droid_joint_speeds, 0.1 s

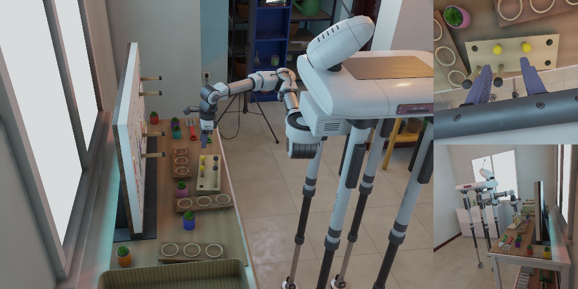R joints 96 105 -78 123 -74 84 28, 601 -199 203, 14 0 -99, 2 -100 1, 42. Torso joints 618. Base. Camera 679 1201 1116, -8 -83 -55, -100 9 0

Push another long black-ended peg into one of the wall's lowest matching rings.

[-0.28, 0.16, -0.20, -0.10, 0.36, 0.39, 0.12, 0.61, 0.000, 0.000, 0.000, 0.00]
